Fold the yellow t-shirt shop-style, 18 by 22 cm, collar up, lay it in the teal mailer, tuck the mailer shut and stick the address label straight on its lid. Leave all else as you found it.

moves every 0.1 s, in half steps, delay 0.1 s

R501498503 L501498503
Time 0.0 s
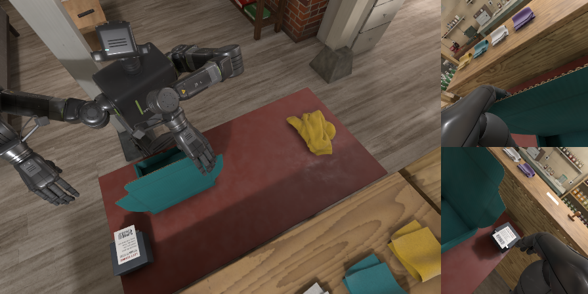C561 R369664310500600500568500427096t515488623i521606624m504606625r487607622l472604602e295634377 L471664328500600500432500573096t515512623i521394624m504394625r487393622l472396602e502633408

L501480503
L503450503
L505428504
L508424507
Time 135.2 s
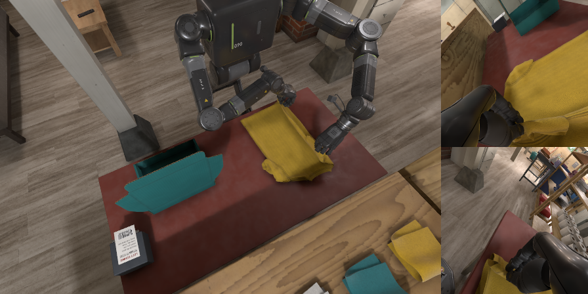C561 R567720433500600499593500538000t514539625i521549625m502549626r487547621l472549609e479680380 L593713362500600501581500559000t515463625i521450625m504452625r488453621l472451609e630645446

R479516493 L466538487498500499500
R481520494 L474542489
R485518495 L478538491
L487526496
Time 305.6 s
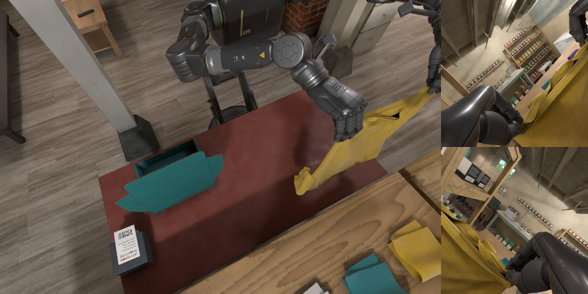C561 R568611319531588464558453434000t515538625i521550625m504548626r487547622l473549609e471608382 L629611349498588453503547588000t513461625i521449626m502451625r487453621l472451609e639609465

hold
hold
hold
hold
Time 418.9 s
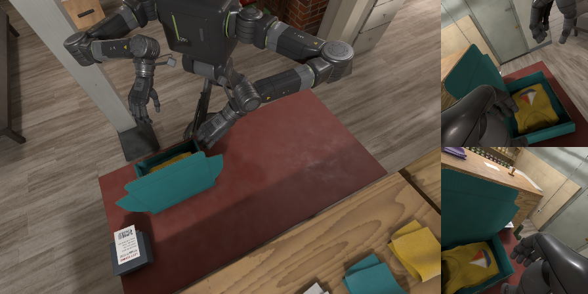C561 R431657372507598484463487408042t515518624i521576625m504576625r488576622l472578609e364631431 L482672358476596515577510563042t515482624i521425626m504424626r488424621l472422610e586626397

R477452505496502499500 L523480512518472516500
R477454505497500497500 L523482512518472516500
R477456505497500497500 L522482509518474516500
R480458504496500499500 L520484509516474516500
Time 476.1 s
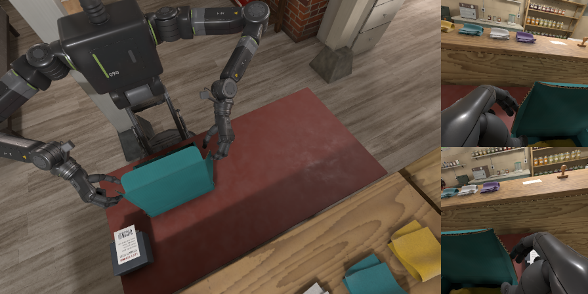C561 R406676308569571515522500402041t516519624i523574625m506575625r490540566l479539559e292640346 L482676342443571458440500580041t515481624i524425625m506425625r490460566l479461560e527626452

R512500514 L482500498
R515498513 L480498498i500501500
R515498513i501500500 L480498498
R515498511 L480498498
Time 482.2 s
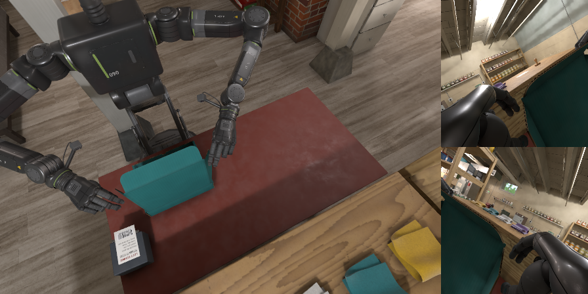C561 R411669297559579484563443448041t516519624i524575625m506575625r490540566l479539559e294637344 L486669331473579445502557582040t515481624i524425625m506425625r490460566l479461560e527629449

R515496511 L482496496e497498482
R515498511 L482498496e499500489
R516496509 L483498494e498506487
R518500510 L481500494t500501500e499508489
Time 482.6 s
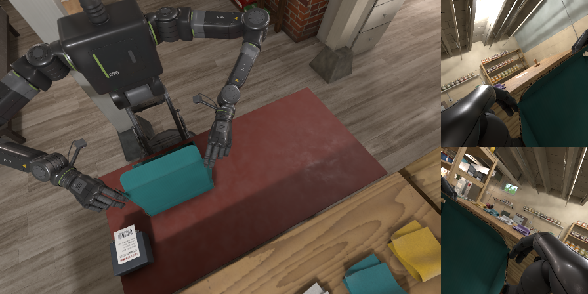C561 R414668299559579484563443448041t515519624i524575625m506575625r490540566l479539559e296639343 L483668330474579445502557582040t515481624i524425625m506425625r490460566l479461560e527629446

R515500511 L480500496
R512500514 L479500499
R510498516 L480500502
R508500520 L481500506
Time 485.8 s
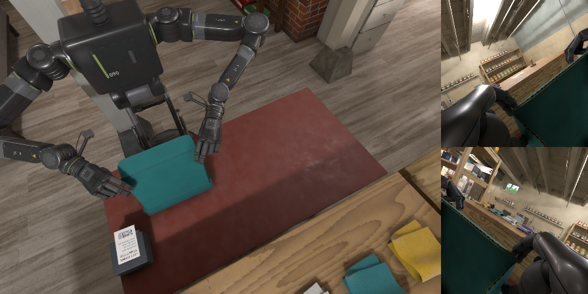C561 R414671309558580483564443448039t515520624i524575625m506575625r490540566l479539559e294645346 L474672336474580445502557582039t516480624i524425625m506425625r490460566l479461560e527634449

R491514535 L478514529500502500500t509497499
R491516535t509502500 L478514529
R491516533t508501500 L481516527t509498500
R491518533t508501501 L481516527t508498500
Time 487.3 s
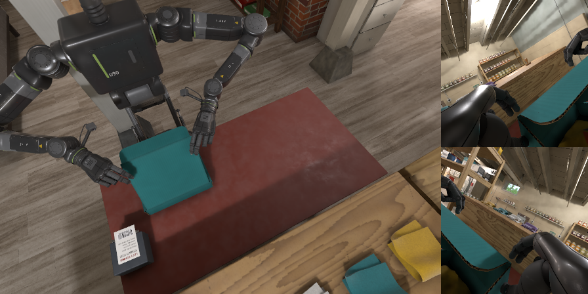C561 R410678321558580483564443448041t516519625i524575625m506575625r490540566l479539559e288649352 L469678347474580445503557582041t516482625i524425625m506425625r490460566l479461560e526639457

R499510515t506502499 L489510509
R498514518 L487512513
R496518520 L486516517t506497500
R495520522t506502500e492508510 L487520519t506497500
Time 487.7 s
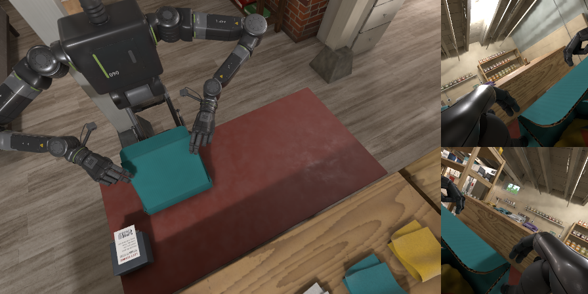C561 R409680323558580483564443448041t516519624i524575625m506575625r490540566l479539559e287651354 L468680349474580445503557582041t515481624i524425625m506425625r490460566l479461560e526641458

R494524523 L485524520
R494526523 L485526520
R494528523 L486526518
R495528522 L486528518
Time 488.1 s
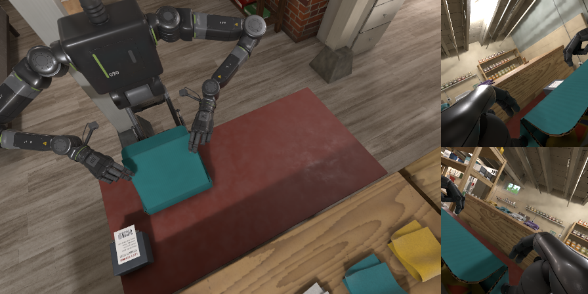C561 R407685326558580483564443448041t516519624i524575625m506575625r490540566l479539559e286653356 L466685353474580445503557582041t515481624i524425625m506425625r490460566l479461560e525644461

R495530522 L486528517
R496530520 L486530517e496516505
R496530518 L489530515e497512503
R498532518t505502501 L489530513
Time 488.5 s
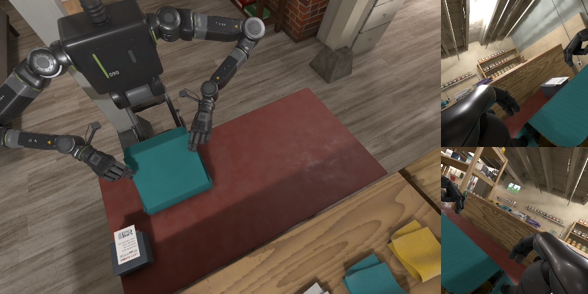C561 R405690329558580483564443448041t516519624i524575625m506575625r490540566l479539559e284656359 L465690357475580445503557582041t515481624i524425625m506425625r490460566l479461560e525646463

R499530516 L490530511
R499530515 L488528511t505497500
R500528513 L491526510
R501526511 L492524506
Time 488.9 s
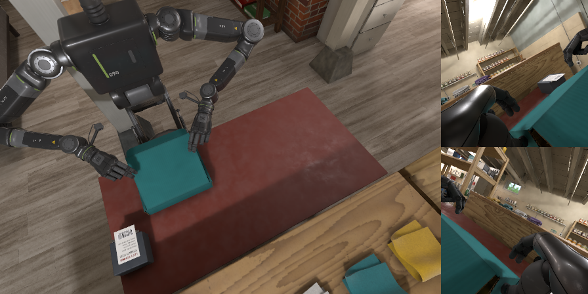C561 R404695332558580484564443448041t515518625i524575625m506575625r490540566l479539559e284658361 L464695359474580445503557582041t515481624i524425625m506425625r490460566l479461560e524648463

R502520507 L492520504
R502516507 L493516502
R503510503
R503506503 L496504499t507497500
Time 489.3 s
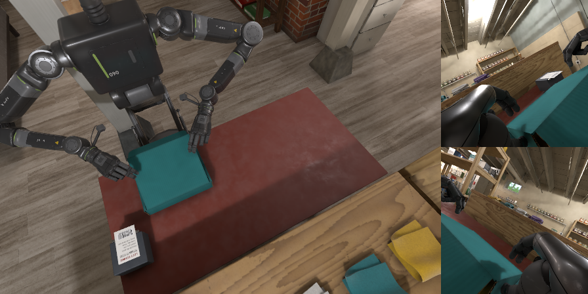C561 R404699333558580483564443448041t515518625i524575625m506575625r490540566l479539559e284661363 L463699360474580445503557582041t514481624i524425625m506425625r490460566l479461560e523651464

Rt505503499
hold
L496500499
R502500501
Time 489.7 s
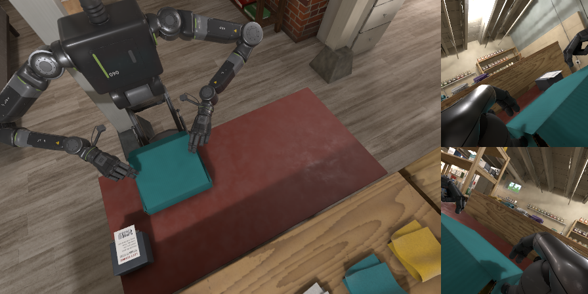C561 R404700333558580484564443448041t515519624i524575625m506575625r490540566l479539559e284661364 L463700360474580445503557582041t515482624i524425625m506425625r490460566l479461560e523651464

R498500499 L500500500
R494500498 L502500501t507496500
R494500498 L505500504
R493500496 L505500504
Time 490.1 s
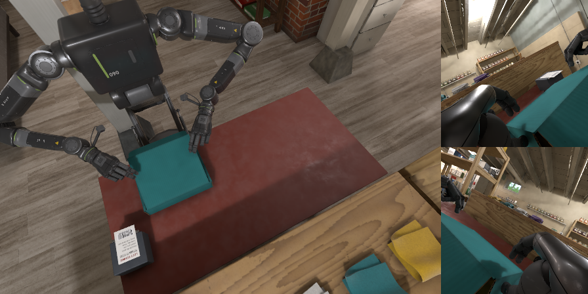C561 R403700333559579484563443448040t516520624i524575625m506575625r490540566l479539559e283660364 L464700360474580445503557582040t517480624i524425625m506425625r490460566l479461560e523651465

R493500496 L507500504
Lt503499500
Rt501500501 Lt501500500
Rt500499501 Lt499501501
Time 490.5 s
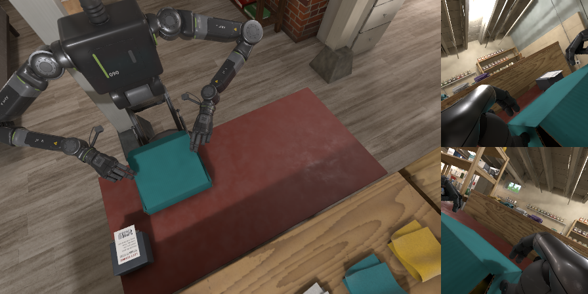C561 R402700332559579484563443448039t519521625i524575625m506575625r490540566l479539559e282660365 L465700361474580445503557582039t520479625i524425625m506425625r490460566l479461560e523650466

Rt499498501 Lt498501501
Rt498498500 Lt497502500
Lt496502500
Rt497499499
R495492496 L502500501
R490478492t498500500 L501500503t499500499
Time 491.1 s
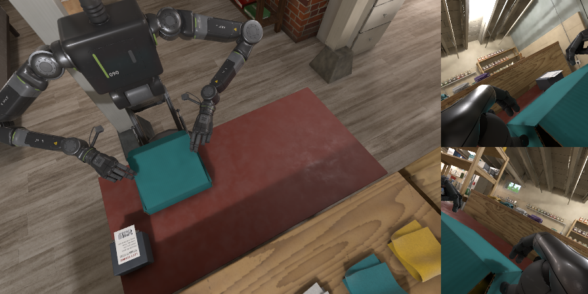C561 R402700332559579484563443448041t516519624i524575625m506575625r490540566l479539559e282660365 L465700361474580445503557582041t516481625i524425625m506425625r490460566l479461560e523650466

R492464491503498499500 L503500505
R503458499 L503498505
R515458507503498499500
R525462514503498499500
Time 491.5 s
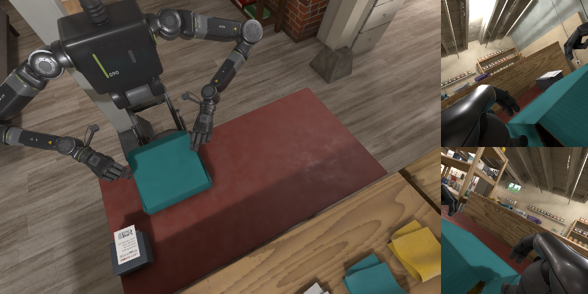C561 R401693332559579485563443448041t515519624i524575625m506575625r490540566l479539559e281655363 L465700362474580445503557582040t515481624i524425625m506425625r490460566l479461560e523650467

R531470521 L503500499
R536478526502498501500e523506474
R537484533502498501500
R538486540503498499500
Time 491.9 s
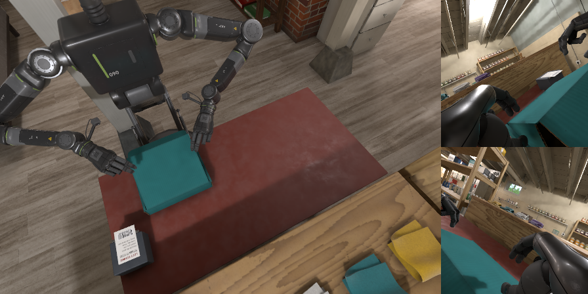C561 R407688336560579487564443448041t515519624i524575625m506575625r490540566l479539559e285656358 L465700362474580445503557582040t515481624i524425625m506425625r490460566l479461560e523650467

R539488547
R540490551503498499500
R538492552503496499500
R536494552
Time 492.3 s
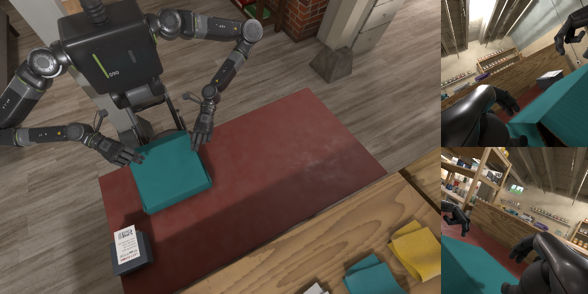C561 R415686345560579489564444448041t515519624i524575625m506575625r490540566l479539559e292663355 L465700362474580445503557582040t515481624i524425625m506425625r490460566l479461560e523650467

R534498551
R532502550503498499500
R529504547
R525508546503496499500
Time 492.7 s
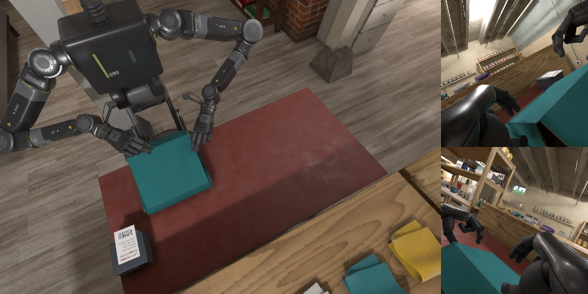C561 R420686354561579491564444448041t515519624i524575625m506575625r490540566l479539559e298669355 L465700362474580445503557582040t515481624i524425625m506425625r490460566l479461560e523650467

R521510545e530532504
R517512539503498499500
R514518534
R512526529
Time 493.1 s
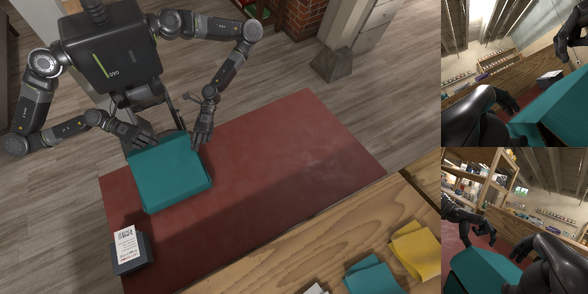C561 R425688363562578493565444448041t515519624i524575625m506575625r490540566l479539559e305678357 L465700362474580445503557582040t515481624i524425625m506425625r490460566l479461560e523650467

R506526521
R503516511
hold
hold
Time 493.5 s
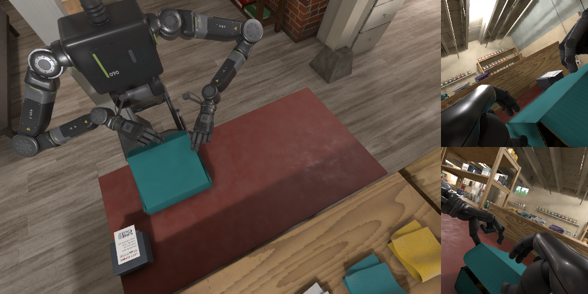C561 R426692367562578493565444448041t515519624i524575625m506575625r490540566l479539559e306681359 L465700362474580445503557582040t515481624i524425625m506425625r490460566l479461560e523650467

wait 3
R499498497
hold
hold
R499500497
hold
hold
L521492494504500499500t500496500i500505500m500505500
L540484486509502499500
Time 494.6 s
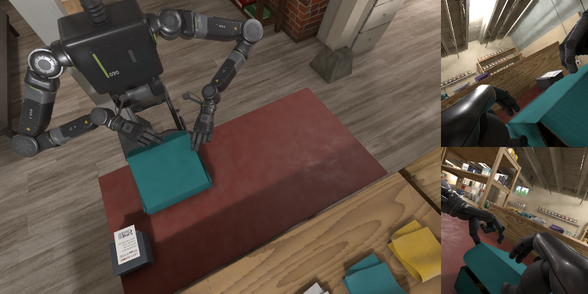C561 R426692367562578493565444448041t515519624i524575625m506575625r490540566l479539559e306681359 L465700362474580445503557582040t515481624i524425625m506425625r490460566l479461560e523650467

L546482475511504497500m500505500
L535486465511506497500t500497500i500505500m500505500
L526494452514506496500t500497500m500505500
L521496442516506495500t500497500i500504500m500505500
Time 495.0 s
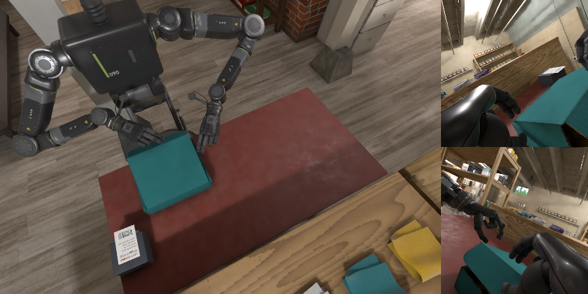C561 R426692367562578493565444448041t515519624i524575625m506575625r490540566l479539559e306681359 L473697357474584452506551586029t515476624i524432625m506432625r490460566l479461560e525643463

L516498432518506495500t500497500i500505500m500505500
L514500427519506494500t500497500m500505500
L508500423519506494500t500496500i500505500m500505500
L505500422521506494500t500496500i500505500m500505500
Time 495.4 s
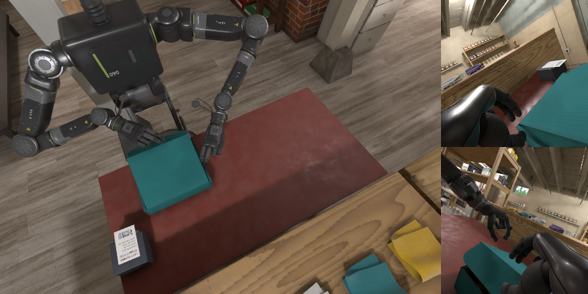C561 R426693366562578493565444448041t515519624i524575625m506575625r490540566l479539559e306681359 L477698345475590463511540591020t515473624i524437625m506438625r490460566l479461560e526633445

L500500424521506494500t500496500i500505500m500505500
L495502427519506494500t500496500i500505500m500505500
L486506428519506494500t499496500i500505500m500506500
L476512427519506494500t499496500i500505500m500506500
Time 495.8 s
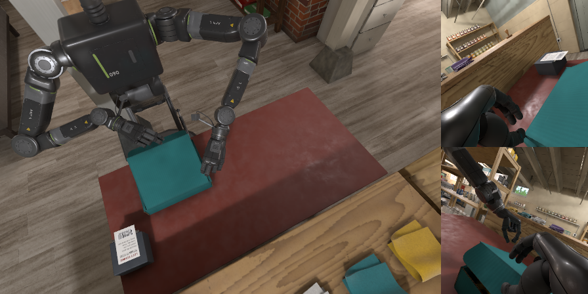C561 R426693366562578493565444448041t515519624i524575625m506575625r490540566l479539559e306681359 L477699331476594476517528595010t516468624i524443625m506444626r490460566l479461560e520618422

L468516424517506493500t500496500i500505500
L462520424516504495500t500496500i500504500
L462518437514504496500t500496500i500503500
L467516451509504497500t500496500e435494435
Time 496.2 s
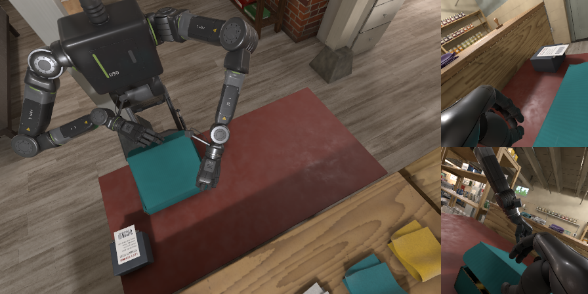C561 R426693366562578493565444448041t515519624i524575625m506575625r490540566l479539559e306681359 L471703317479597489521516597000t515464624i524448626m506449626r490460566l479461560e502609399

L472514463508504496500t500496500e455510456
L471520467509502497500t500496500e459520459
L464524463512502496500t500499499i500501499m500501499e452526455
L459532465514504496500t501490496i498506497m499506497r500500499l500500499e451534457
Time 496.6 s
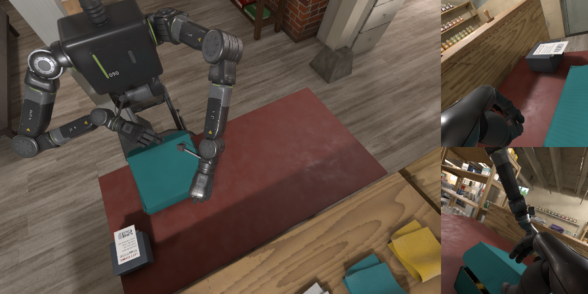C561 R426693366562578493565444448041t515519624i524575625m506575625r490540566l479539559e306681359 L465706309481598495524509597000t515460624i524449626m506449626r490460566l479461560e493612391

L459534472511504497500t502479491i497511495m499511494r500500497l500500497
L461538483507502498500t503477490i497511495m499511494l501500497
L462546494505500497500t502487495i498506498m499506497r500500497
L467544506503500499500t500497499i499502499m498501499r500500497l501499498
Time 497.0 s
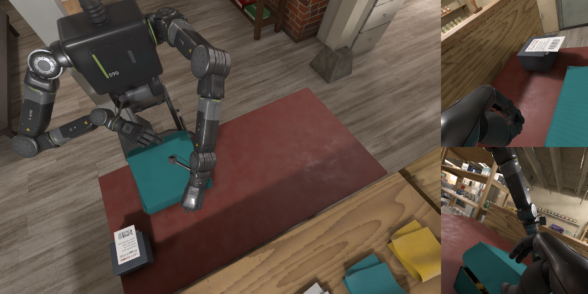C561 R426693366562578493565444448041t515519624i524575625m506575625r490540566l479539559e306681359 L457714304483598503526502597000t516457623i524451625m508451624r490460563l479461557e485618384

L473538518503502499500t500500499i499500500m498499500l500500498
L485524520r500500497l500500498
L491510514i500501500r500499498l500500498
Lm500501500l500499499
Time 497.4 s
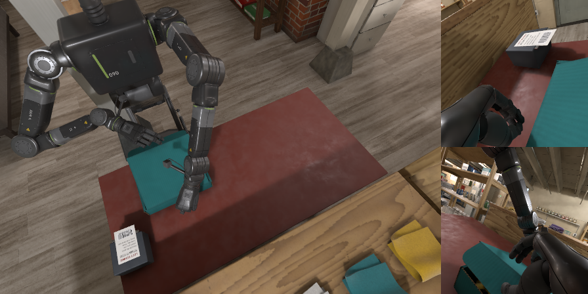C561 R426693366562578493565444448041t515519624i524575625m506575625r490540566l479539559e306681359 L453721307484599505527500596000t515459623i524450625m506450625r490460560l479460555e483621383

Lt500498500r500499500
Ll500500501
hold
Lr500500501
Lt500497499i499502499
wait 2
L503496503
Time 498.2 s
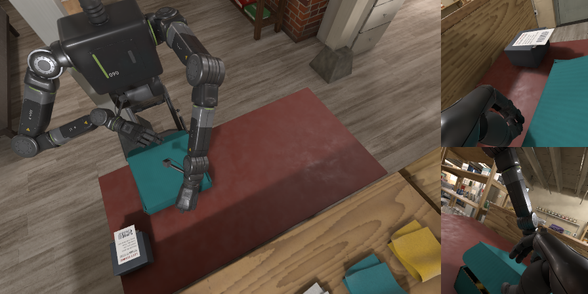C561 R426693366562578493565444448041t515519624i524575625m506575625r490540566l479539559e305681359 L452721307484599505527500596000t515459623i524450625m506450625r490459560l479460555e483621383

hold
hold
hold
R502500501 L498498506
R503502499 L497498510
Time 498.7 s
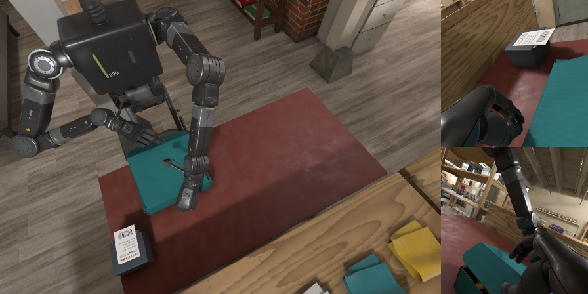C561 R426693366562578493565444448041t515519624i524575625m506575625r490540566l479539559e306681359 L453720307484599505527500596000t515459623i524450625m506450625r490459560l479460555e483621383

R503504499 L496498513
R503506499 L496498513
R503508499
R503508497
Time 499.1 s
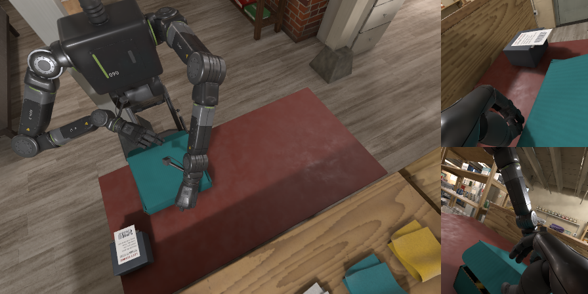C561 R427694365562578493565444448040t515520624i524575625m506575625r490540566l479539559e305681359 L452720309484599505527500596000t515459623i524450625m506450625r490459560l479460555e484619383

R503508497t500499500
R504508495
R504508495
R504508495
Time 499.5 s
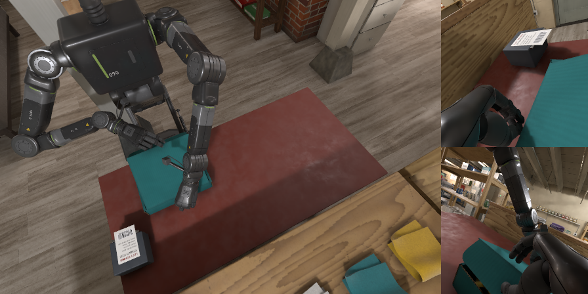C561 R427696364562578493565444448041t516519624i524575625m506575625r490540566l479539559e305681360 L452720309484599505527500596000t515459623i524450625m506450625r490459560l479460555e484620383

R504506495
R504506493
R506504494t498499500
R506504494
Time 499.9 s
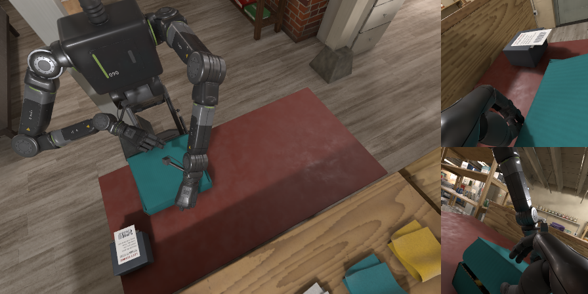C561 R428697363562578493565445448042t516518624i524575625m506575625r490540566l479539559e306681359 L452720309484599505527500596000t515459623i524450625m506450625r490459560l479460555e484620383

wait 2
Rt497501499
hold
Rt497502499
R502500501t497503500 Lt500498500
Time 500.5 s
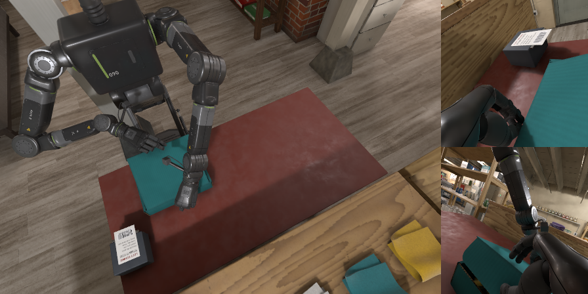C561 R428697362562578493565445448043t516517624i524575625m506575625r490540566l479539559e306681359 L452720309484599505527500596000t515459623i524450625m506450625r490459560l479460555e484620383

R503502497
R504504495 Lm500501499
R506506494t497503500
R507506492
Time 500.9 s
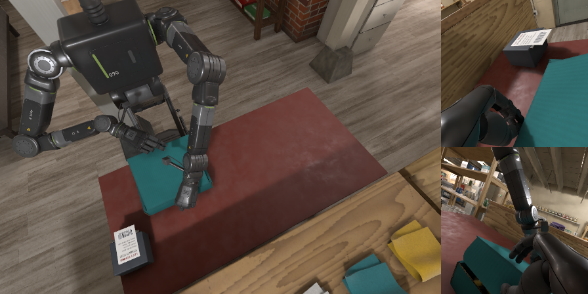C561 R428698362562578494565445448042t515518624i524575625m506575625r490540566l479539559e306681359 L452720309484599505527500596000t515458624i524450625m506450625r490459560l479460555e484620383

R507506492
R508504490t498503500
R508502490
R508502490t498504500
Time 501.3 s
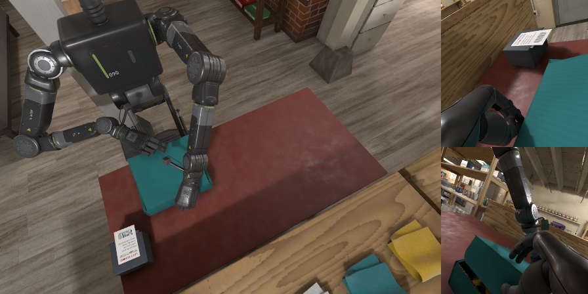C561 R429699360562578494565445448043t515517625i524575625m506575625r490540566l479539559e307681359 L452720309484599505527500596000t515458624i524450625m506450625r490459560l479460555e484620383

R505502491
R505500491t498505499
Rt498506499
Rt497506499 Lt501499499
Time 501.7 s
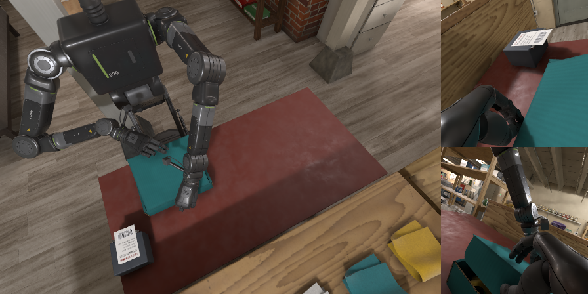C561 R430699359562579494565445448043t516517625i524575625m506575625r490540566l479539559e307681358 L452720309484599505527500596000t514458624i524450625m506450625r490459560l479460555e484620383

Rt497507499
hold
Rt496507499 Lm500502500
R504500495t496507499
R507500492t496508499
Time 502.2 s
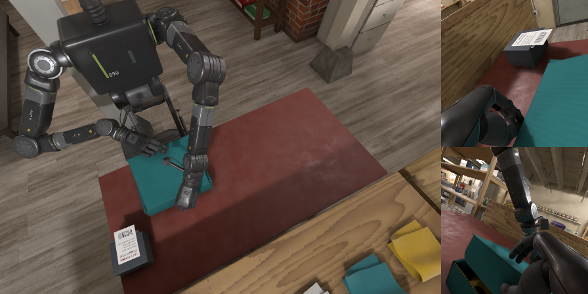C561 R430699358562578494565445448042t516517625i524575625m506575625r490540566l479539559e307681358 L452720309484599505527500596000t514457623i524450625m506450625r490459560l479460555e484620383

R508502490 Lt502500500
R507502492 Lm499501499
R504504493t496508499
R503506497
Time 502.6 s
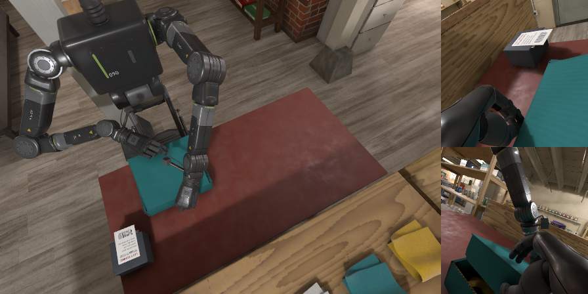C561 R431700357562578494565445448041t516518624i524575625m506575625r490540566l479539559e308681358 L452720309484599505527500596000t514457623i524450625m505450625r490459560l479460555e484620383

R503510499
R503512499t495507499
R503512499e500500500
R500512500t495505499
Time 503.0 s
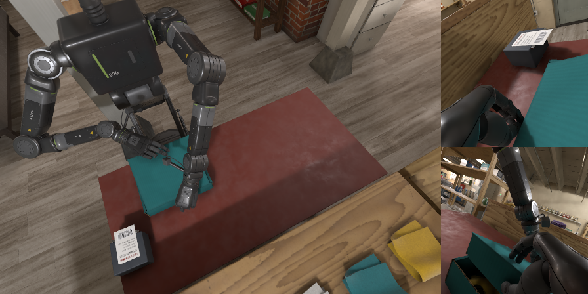C561 R431701358562578494565445448039t515521624i524575625m506575625r490540566l479539559e307682359 L452720309484599505527500596000t514457623i524450625m505449625r490459560l479460555e484620383

hold
Rm500499500
Rt496504499
hold
Rt496503499m500498500
R503504499
R503506499
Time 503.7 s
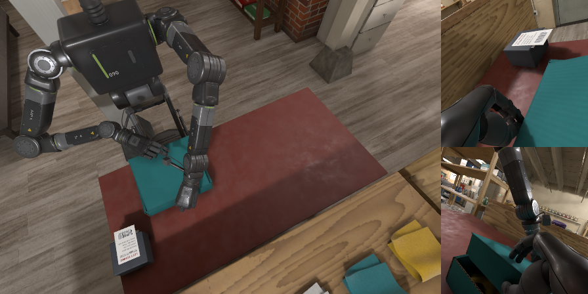C561 R431702358562578494565444448040t515520624i524575625m506575625r490540566l479539559e307682359 L452720309484599505527500596000t514457623i524450625m505449625r490459560l479460555e484620383

R502510501t496503500
R499512502
R499514502
R499514502
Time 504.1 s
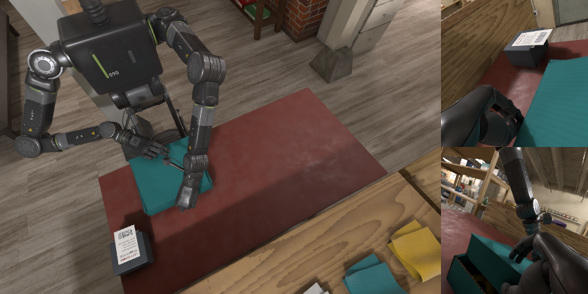C561 R431704358562578494565444448041t515518625i524575625m506575625r490540566l479539559e307683360 L452720309484599505527500596000t514457623i524450625m505449625r490459560l479460555e484620383

R501514503
R499514502
R499512502
R500512500t497506499m500498500
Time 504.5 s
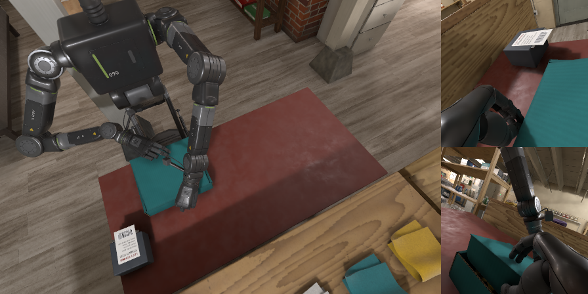C561 R430706359562578493565444448043t514517625i524575625m506575625r490540566l479539559e307683361 L452720309484599505527500596000t514457623i524450625m505449625r490459560l479460555e484620383

R500510500t497507499 Lt502500500
R500508500m500497501
hold
Rt497508499
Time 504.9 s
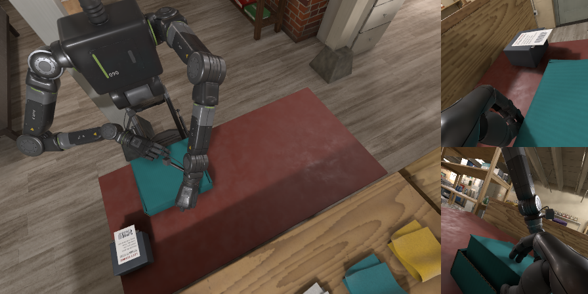C561 R430707359562578493564444448044t515517625i524575625m507576625r490540566l479539559e306684363 L452720309484599505527500596000t514457623i524450625m505449625r490459560l479460555e484620383

Rt497509498
hold
R501500504t498510498m499496499
R496498511
R494498519t498510498
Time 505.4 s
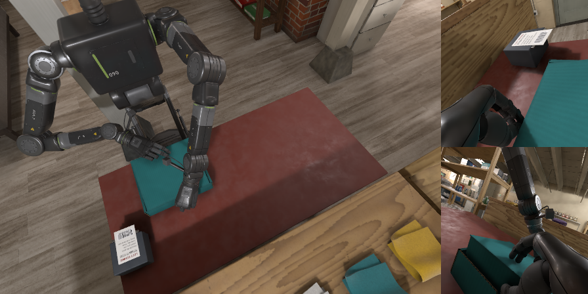C561 R430708359562578493564444448043t514517624i524575625m506577626r490540566l479539559e306685363 L452720309484599505527500596000t514458623i524450625m505449625r490459560l479460555e484620383

R491496522 Lm501502499
R491496522t498509499m500494499
R494498519m500494499
R496498513t500503500m500494499 Lt501498499
